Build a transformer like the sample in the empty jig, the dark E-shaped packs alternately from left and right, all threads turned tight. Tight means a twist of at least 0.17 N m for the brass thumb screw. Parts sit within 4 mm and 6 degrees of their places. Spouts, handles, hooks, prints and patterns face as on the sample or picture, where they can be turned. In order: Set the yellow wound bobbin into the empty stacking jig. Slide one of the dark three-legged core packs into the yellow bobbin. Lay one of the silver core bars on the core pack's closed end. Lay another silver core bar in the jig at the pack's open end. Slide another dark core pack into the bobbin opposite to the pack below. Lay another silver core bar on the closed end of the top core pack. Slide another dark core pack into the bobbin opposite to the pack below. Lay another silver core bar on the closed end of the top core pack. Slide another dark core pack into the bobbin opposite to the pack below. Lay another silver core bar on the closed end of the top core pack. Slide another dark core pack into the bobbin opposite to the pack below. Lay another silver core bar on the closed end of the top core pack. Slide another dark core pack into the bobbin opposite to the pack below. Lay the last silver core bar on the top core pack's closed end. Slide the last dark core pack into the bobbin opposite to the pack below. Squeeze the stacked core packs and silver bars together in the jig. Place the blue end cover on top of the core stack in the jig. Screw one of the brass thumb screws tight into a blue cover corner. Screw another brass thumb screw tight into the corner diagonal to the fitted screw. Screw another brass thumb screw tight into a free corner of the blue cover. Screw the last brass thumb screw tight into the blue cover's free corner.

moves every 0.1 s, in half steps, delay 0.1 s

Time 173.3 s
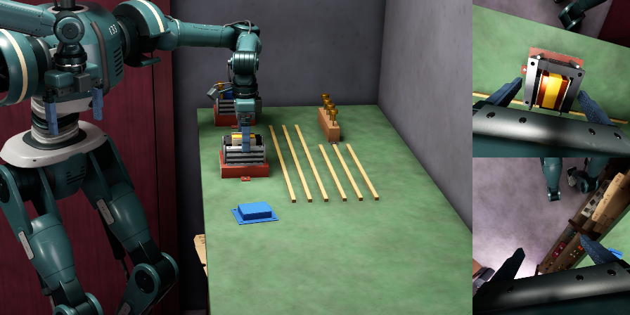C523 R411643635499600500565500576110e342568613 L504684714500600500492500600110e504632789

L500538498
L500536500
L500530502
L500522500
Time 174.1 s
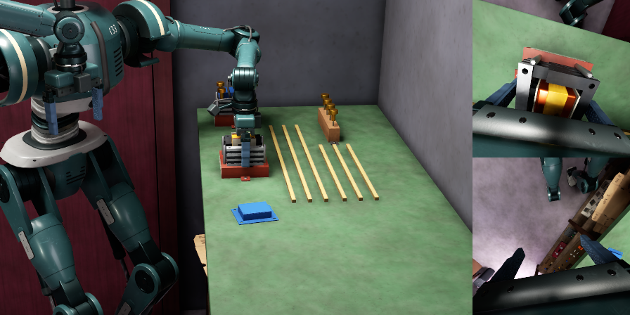C523 R411643635499600500565500576110e342568613 L504694714500600500492500600110e504635788

L500500500500500498460
L500500500500500500460
L500500500500500500462
hold
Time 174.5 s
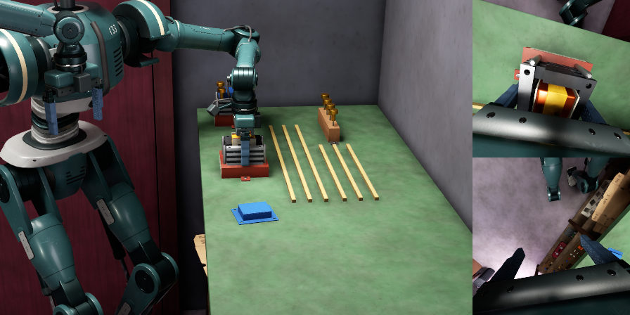C523 R411643635499600500565500576110e342568613 L504694714500600500492500600087e504635789

hold
hold
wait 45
L500500498500500500512
hold
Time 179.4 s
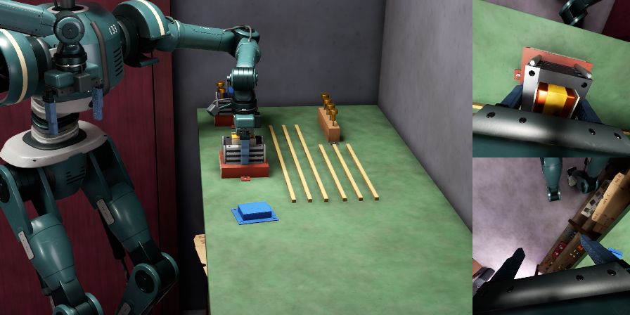C523 R411643635499600500565500576110e342568613 L504694714501600500492500600080e504635789

hold
hold
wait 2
L500484500
L500464500
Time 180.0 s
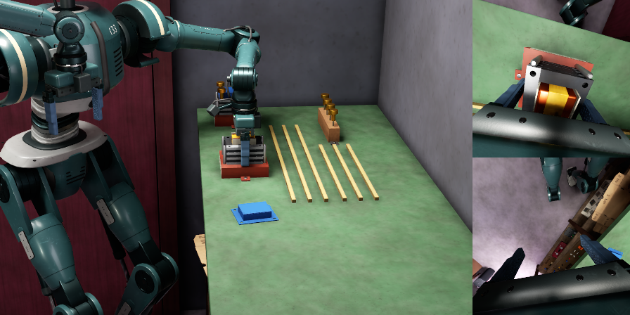C523 R411643635499600500565500576110e342568613 L504694713501600500492500600092e504635788

L500440502
L502426498500498500494
L502418484500488500500
L504422464500474502500
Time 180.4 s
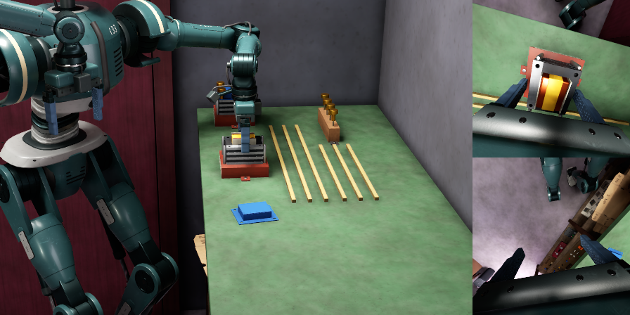C523 R411643635499600500565500576110e342568613 L504683714501600500492500600086e504632788

L505436442500458502500
L507454424500446500500e529494416
L509476412500436500500
L509492406500428500500
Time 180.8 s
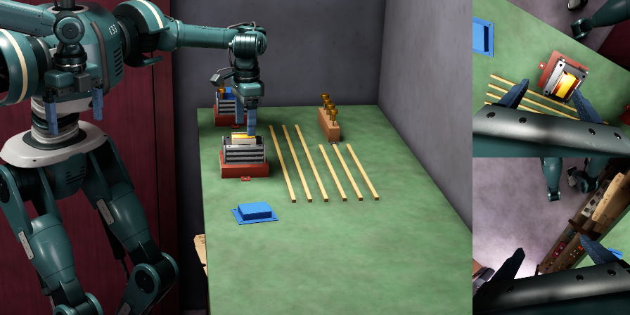C523 R411643635499600500565501576110e342568613 L505669702500600500465500594086e509630776

L509500404500426500500e513492404
L509500402500426500500e507486404
L509500402500428500500e501488408
L509504402500428500500e493498406
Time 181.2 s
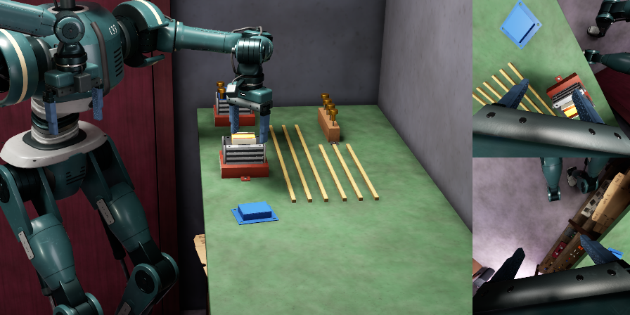C523 R411643635499600500565501576110e342568613 L507668682500600500422500563086e512629755

L511518402498426500500
L509534402498426500500
L509558408500432498500
L509574416500438498500
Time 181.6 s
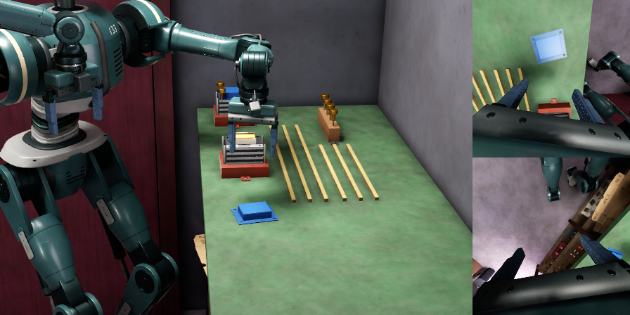C523 R411643635499600500565501576110e342568613 L509671662499600500401499515086e509630735

L507582434498450500500
L505580454498464500500
L504566476498482498500
L502548492498494498500
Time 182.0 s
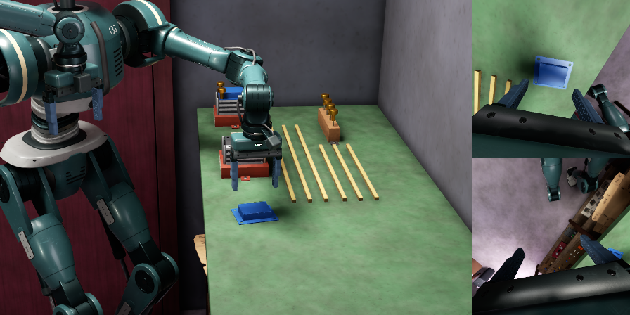C523 R411643635499600500565501576110e342568613 L510687647499600501403499478086e503636721

L500526500
hold
hold
hold
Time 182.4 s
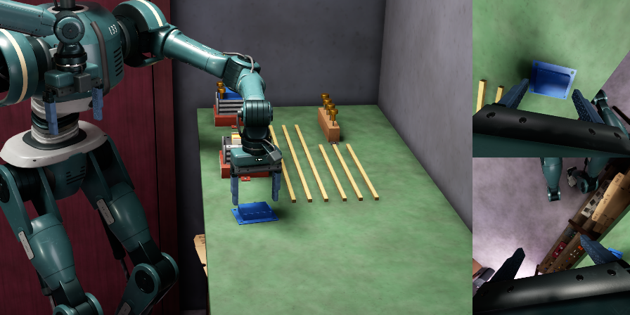C523 R411643635499600500565500576110e342568613 L511693646500600500403500475086e502639721

L500512500
L500524502
L498526502
L500524500
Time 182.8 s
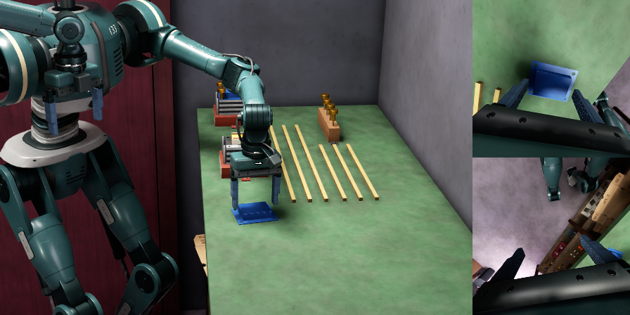C523 R411643635499600500565500576110e342568613 L511697646500600500403500475086e502640721

L500522500
L500522500
hold
L500504500500500500475
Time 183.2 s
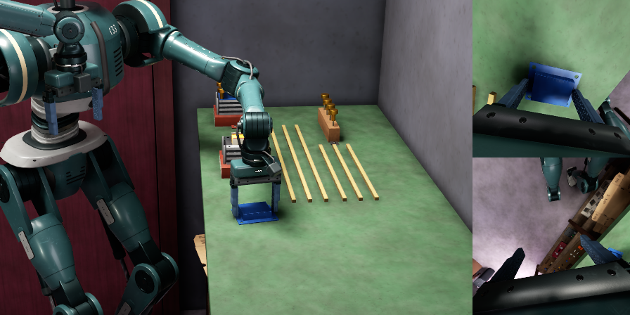C523 R411643635499600500565500576110e342568613 L511701646500600500403500475086e501642721

hold
hold
hold
hold
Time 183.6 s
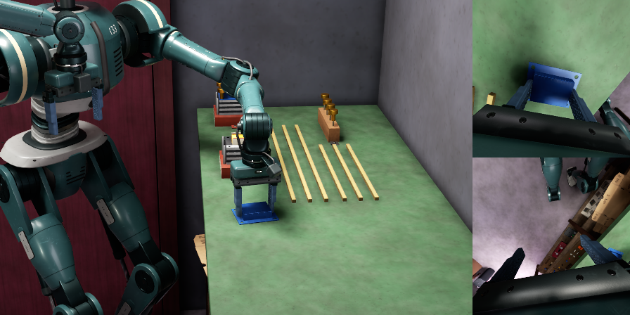C523 R411643635499600500565500576110e342568613 L511701646500600500403500475068e501642721

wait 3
L500496500
L500482500
L500460502
L498436516
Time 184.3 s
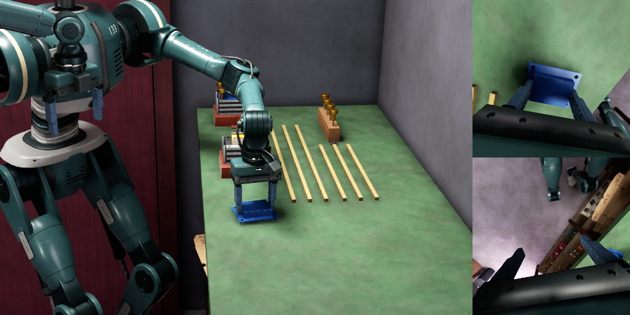C523 R411643635499600500565500576110e342568613 L511699646500600500403500475068e501641721

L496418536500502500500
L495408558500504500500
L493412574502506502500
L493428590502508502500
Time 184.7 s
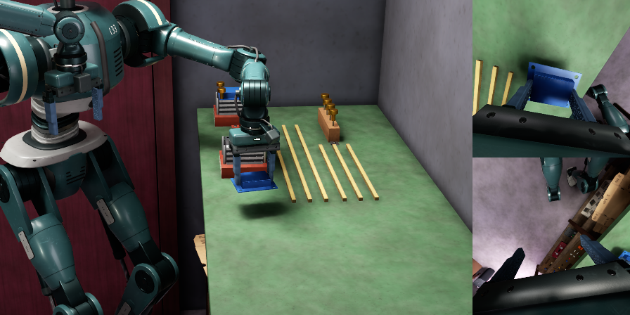C523 R411643635499600500565500576110e342568613 L510682655501600499403500477068e506635728

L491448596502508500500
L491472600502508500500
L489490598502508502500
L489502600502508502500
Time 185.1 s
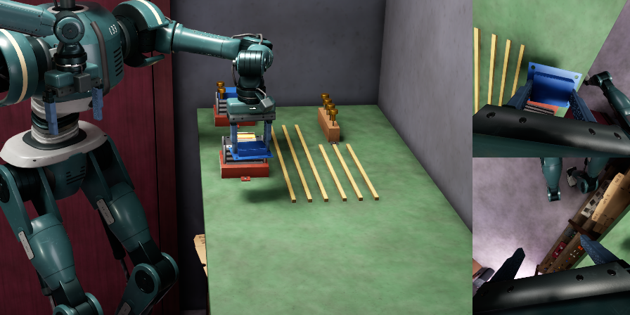C523 R411643635499600500565500576110e342568613 L508672678501600500401501483068e512632751

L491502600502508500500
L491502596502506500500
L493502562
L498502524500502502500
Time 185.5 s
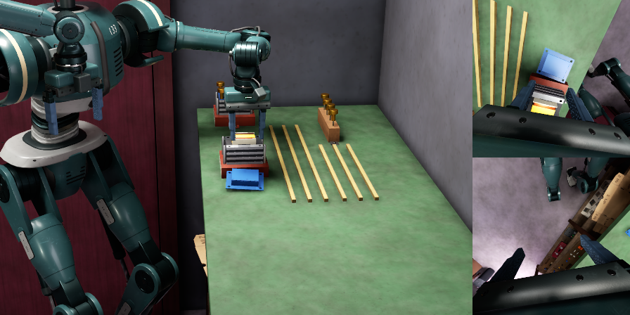C523 R411643635499600500565500576110e342568613 L506672696501600500401501487061e511631769

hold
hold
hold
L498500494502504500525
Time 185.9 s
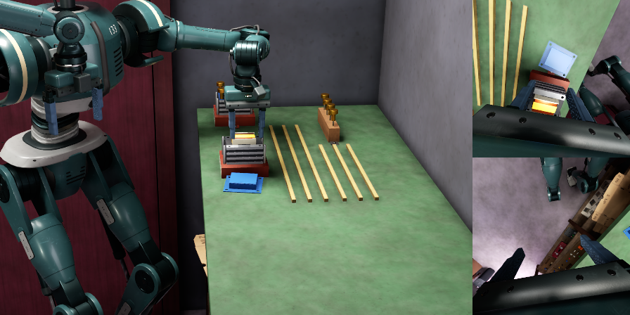C523 R411643635499600500565500576110e342568613 L506672696500600500401500488061e511631770

L498502486504508500500
L496512478506514500500
L496526472508518500500
L494544468510520500500
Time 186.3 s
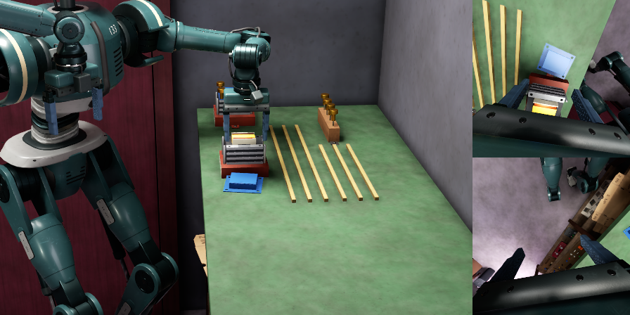C523 R411643635499600500565500576110e342568613 L505674693500600503400500496086e511632766

L494558470510520500500
L496564476508516500500
L498560482504512500500
L500548490
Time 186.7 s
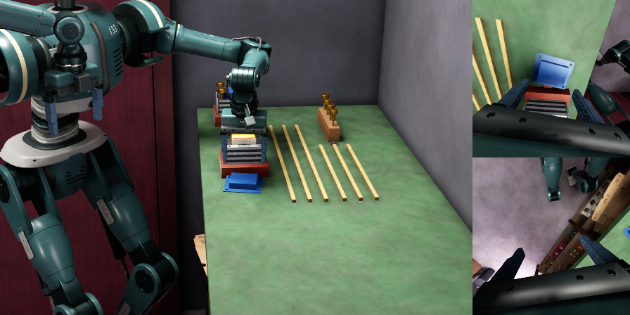C523 R411643635499600500565501576110e342568613 L504686687501599510400500508086e511636756

L500534496500502498500
L500518500
hold
hold
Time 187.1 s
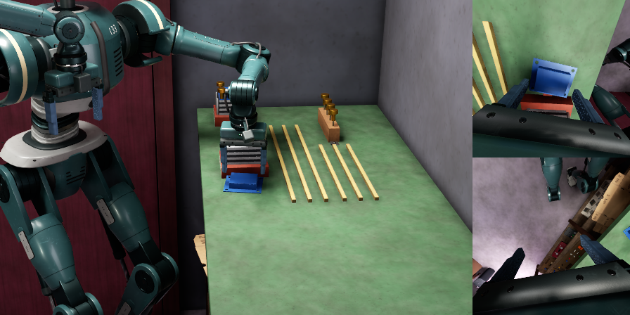C523 R411643635499600500565500576110e342568613 L504692686502599511401501510086e510639755

L500500500
L500502500
L500514500
L500524502500500502500
L500528502
L500524500
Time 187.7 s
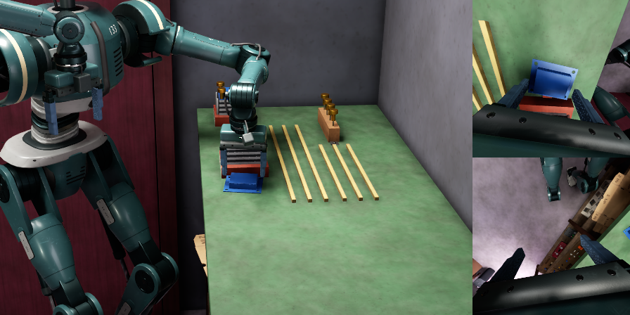C523 R411643635499600500565500576110e342568613 L504696686501599510401500510086e510641755

L500522500
L500520500
L500514500
hold
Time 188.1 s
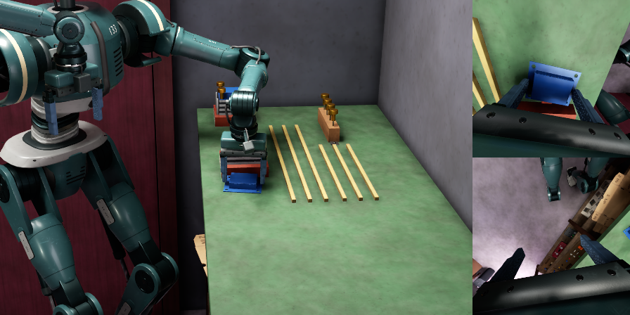C523 R411643635499600500565500576110e342568613 L504700686501599511401500510086e509642755

hold
L500500500500500500475
hold
hold
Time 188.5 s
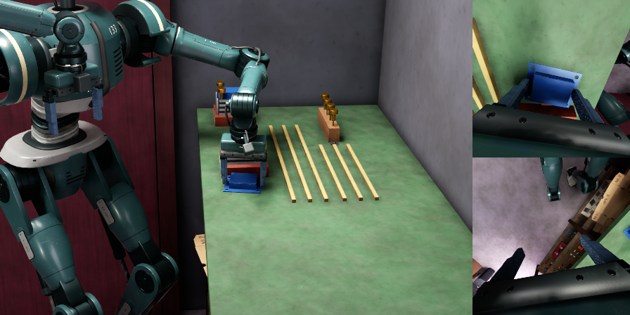C523 R411643635499600500565500576110e342568613 L504700686501599511401500510076e509642755

hold
hold
hold
L500496500
L500482496
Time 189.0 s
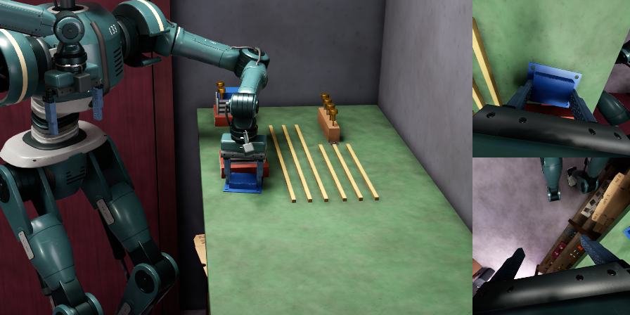C523 R411643635499600500565500576110e342568613 L504700686501599511401500510068e509642755

L500462492
L502438486
L502420486
L502412498500498500500
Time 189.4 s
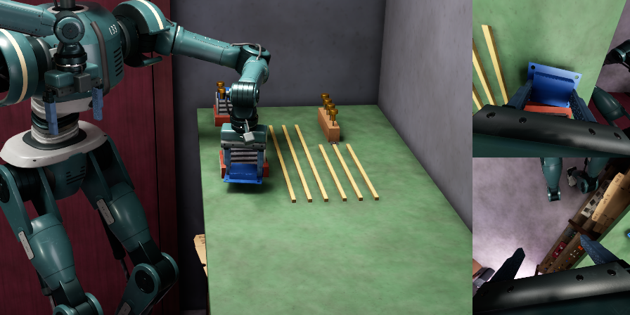C523 R411643635499600500565500576110e342568613 L504689684501599510401500510068e511638753

L500412514498496500500e510452514
L501428538496492500500e509450544
L501450560494490500500e503462568
L499476576494488500500
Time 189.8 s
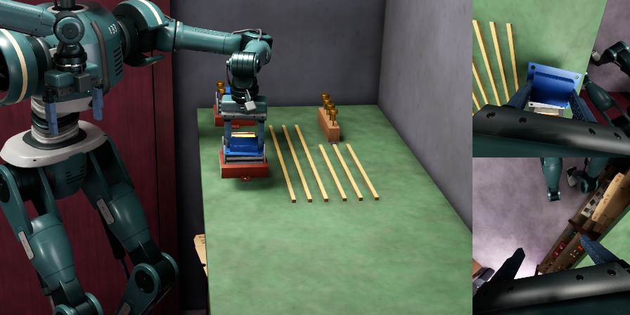C523 R411643635499600500565500576110e342568613 L504674689501600508400500506068e512631757

L499492584494486500500
L499498582494486500500
L499500576494488502500
L499500560494492500500
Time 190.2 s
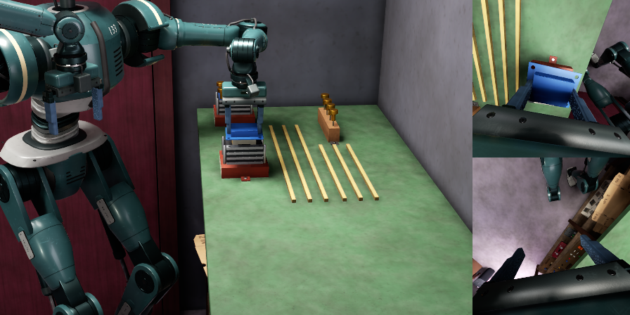C523 R411643635499600500565500576110e342568613 L504672706501600503400501497068e509628776

L499502544496494500500
L500512524
L500520508
L500516500
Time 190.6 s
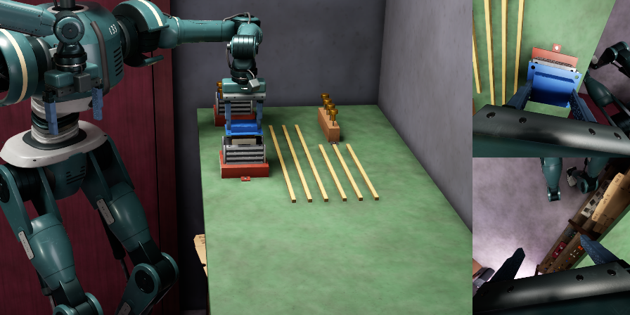C523 R411643635499600500565500576110e342568613 L504675714500600500400500493068e505627789

hold
hold
L500500500
L500504500
L500508500
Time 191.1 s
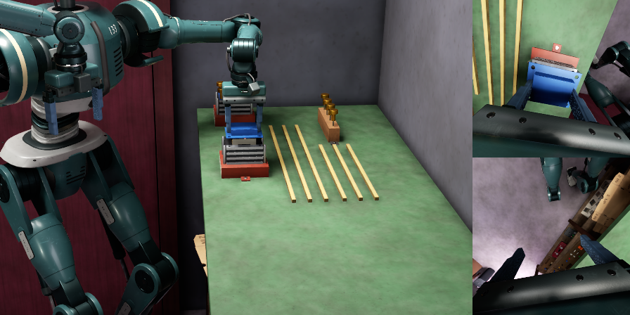C523 R411643635499600500565500576110e342568613 L504676714500600500400500493068e505627789

L500508500
L500508500
L500510500
L500510500
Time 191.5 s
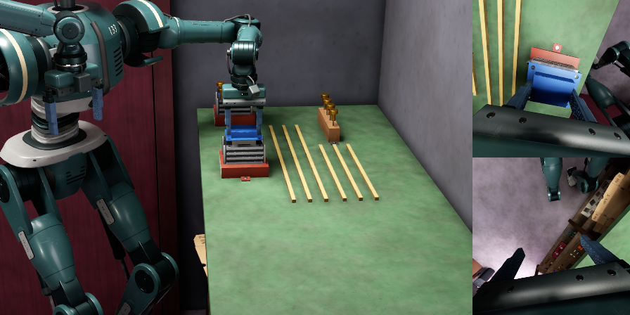C523 R411643635499600500565500576110e342568613 L504677714500600500400500493068e505627789

L500510500
L500510500
L500510500
L502510500
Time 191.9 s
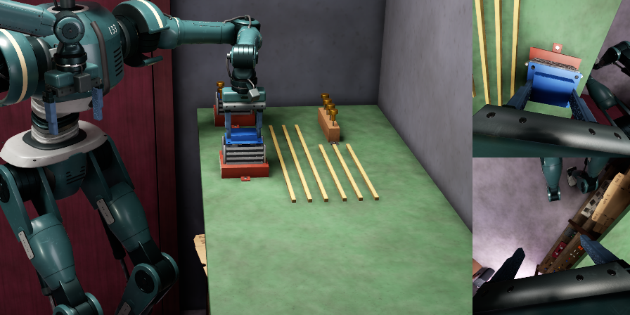C523 R411643635499600500565500576110e342568613 L504680714500600500400500493068e505628789

L502510500
L500508500
hold
L500502500
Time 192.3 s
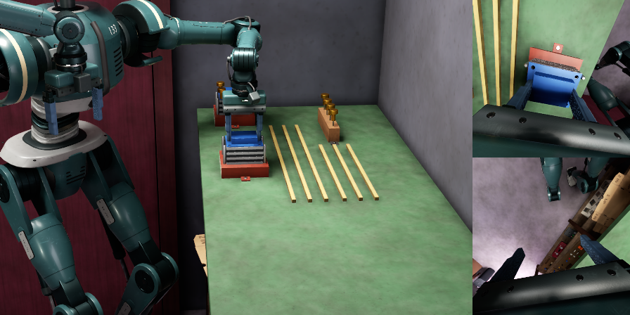C523 R411643635499600500565500576110e342568613 L504682714500600500400500493068e505628789

hold
hold
L500502500500500500512
hold
hold
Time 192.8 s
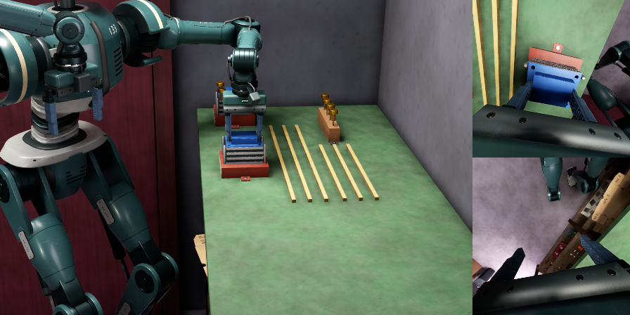C523 R411643635499600500565500576110e342568613 L504682714500600501400500493072e505629789

hold
hold
hold
L500490500
L500476500
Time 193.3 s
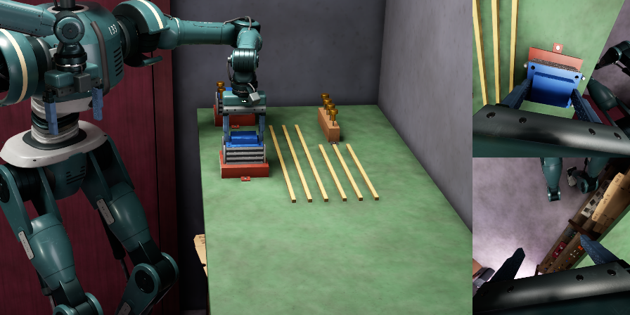C523 R411643635499600500565500576110e342568613 L504682714500600501400500493080e505629789

L508464506500490500460
L522460516500476500460
L540468531500456500460
L555484545500438500466
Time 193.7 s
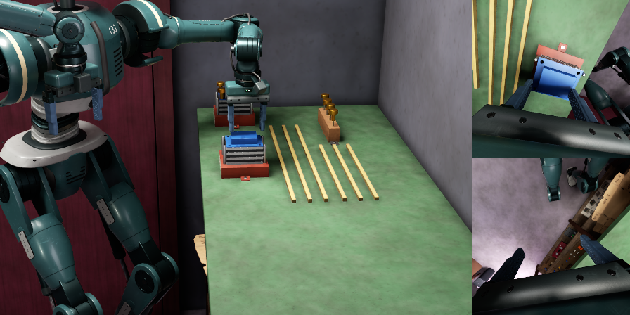C523 R411643635499600500565500576110e342568613 L507674716500600500402500481066e504627790

L569496555500424500500
L579502563500414500500
L583502567500408500500
L583500567500408498500
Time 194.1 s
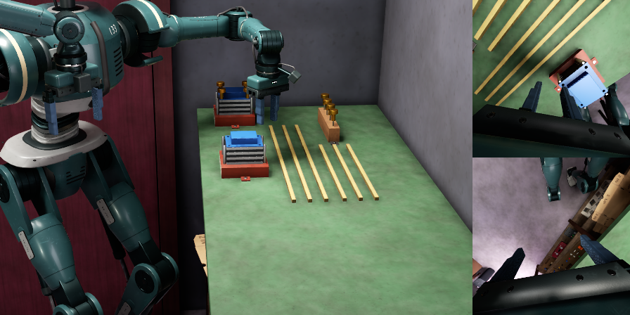C523 R411643635499600500565500576110e342568613 L522674728499600500428500431037e499624798

L583500567502408498500
L583500567502408500500
L583500567500408500500
L583500567500408500500
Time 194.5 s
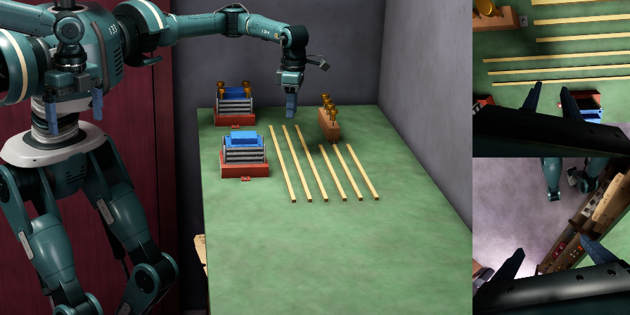C523 R411643635499600500565500576110e342568613 L539673743499600500487500401037e496622803

L583500567502408498500
L583500565502408498500
L579500563500412498500e514498486
L575500559500416500500
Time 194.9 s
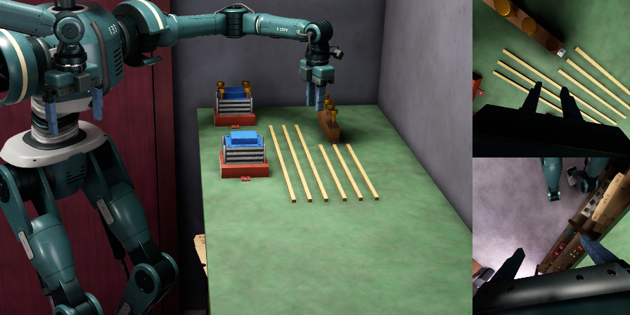C523 R411643635499600500565500576110e342568613 L557673757500600500553500415037e497623802

L565500549500430500500
L549502537502446500500
L530506524502466498500
L512516510
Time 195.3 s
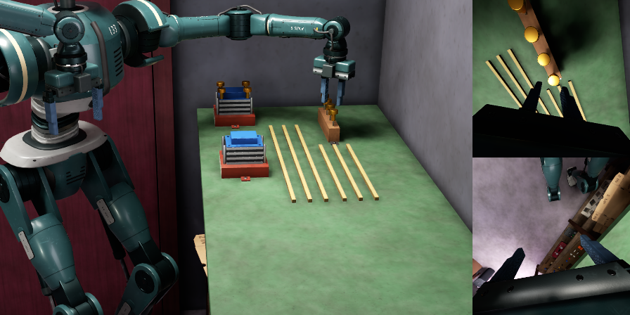C523 R411643635499600500565500576110e342568613 L569674767499600500586501448037e500623797

L502518502
L500512500
hold
L500500500500500500500
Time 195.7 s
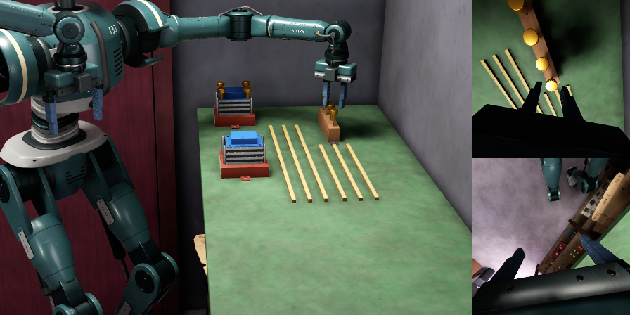C523 R411643635499600500565500576110e342568613 L570676767500600500587500451037e501624797

hold
L500504498
L500512498
L500518498
L500518500
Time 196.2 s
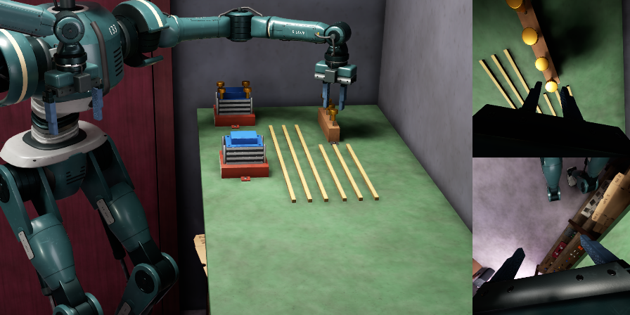C523 R411643635499600500565500576110e342568613 L570678767500600500587500451037e501624796

L500516500
L500516500
L500512500
hold
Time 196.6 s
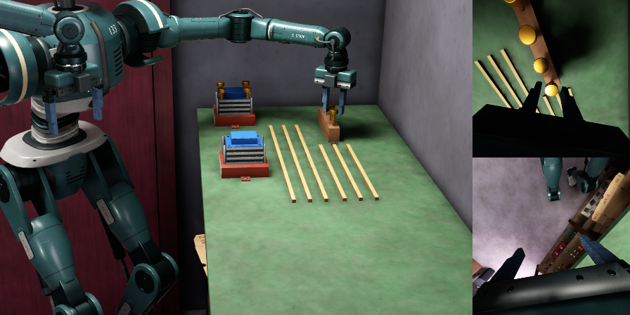C523 R411643635499600500565500576110e342568613 L570682767500600500587500451037e501625796

hold
L500500500500500500474
hold
hold
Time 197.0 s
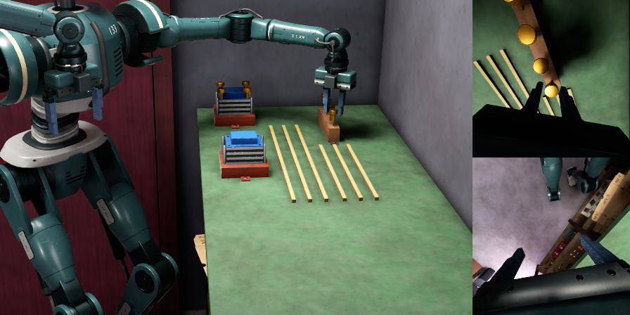C523 R411643635499600500565500576110e342568613 L570682767500600500587500451028e501625796

hold
L500498500
L500484500
L500466500
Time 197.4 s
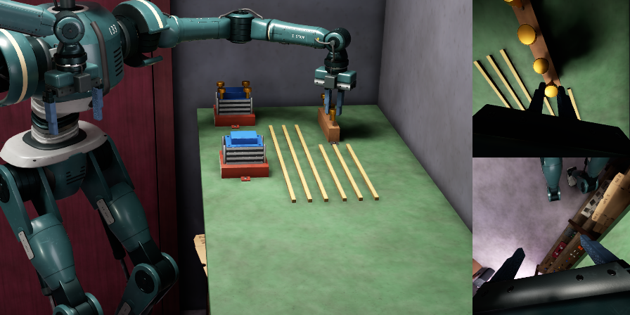C523 R411643635499600500565501576110e342568613 L570681767500600500587500451023e501625796

L500444500
L500426500
L502414500
L498410498
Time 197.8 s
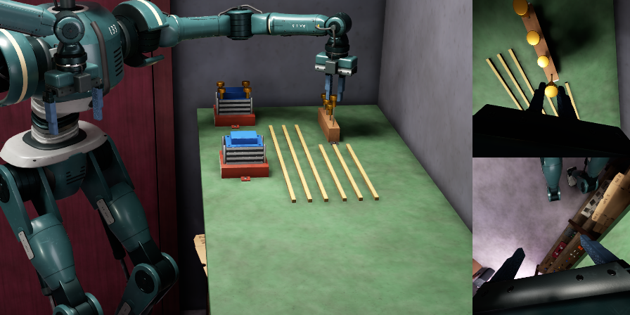C523 R411643635499600500565500576110e342568613 L570669767500600500587500451023e501623796

L486412486
L470420474
L451436459500502500500
L435456449
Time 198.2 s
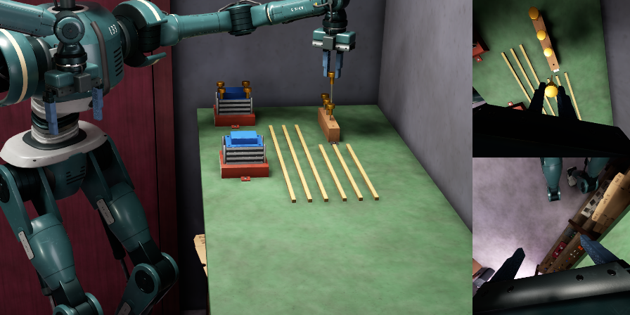C523 R411643635499600500565501576110e342568613 L565651763500600500587500451023e502619795

L425478439500504502500
L417492433500504502500
L415500431500504502500
L415502431
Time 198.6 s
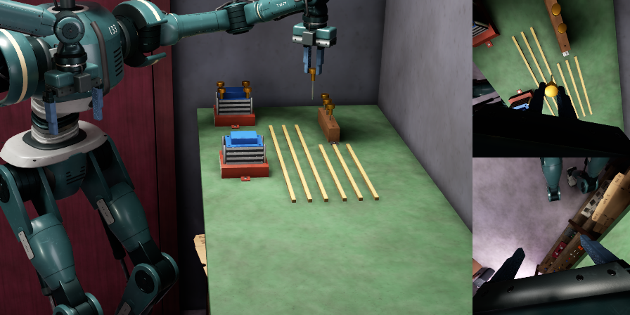C523 R411643635499600500565501576110e342568613 L550647750501600501586500449023e500619799

L415502431500502502500e502498500
L415502429498504502500e508496492
L413502429498504502500e512498484
L413502429e518502476
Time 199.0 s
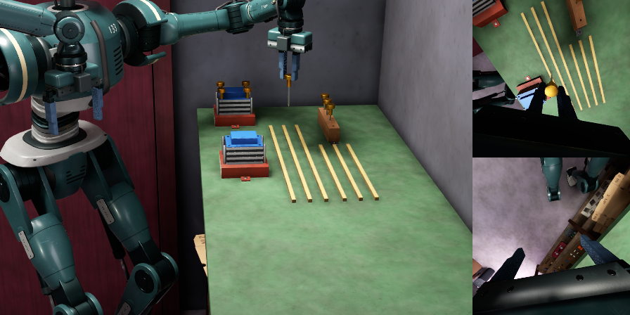C523 R411643635499600500565500576110e342568613 L532647736500600500585500447023e500619798

L415500429500504502500e524502466
L415500427e527502458
L415502429500504500500e527500450
Re500500502 L415504431e525492446
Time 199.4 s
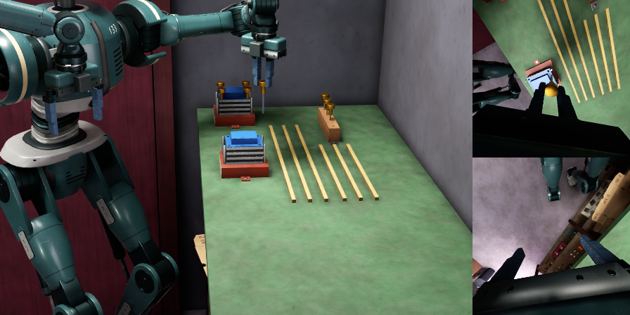C523 R411643635499600500565501576110e342568613 L514647721500600501583500445023e504619791

L421514435498504502500e521488446
L429526441e519496450
L443544453e515510458
L458556467e510514472
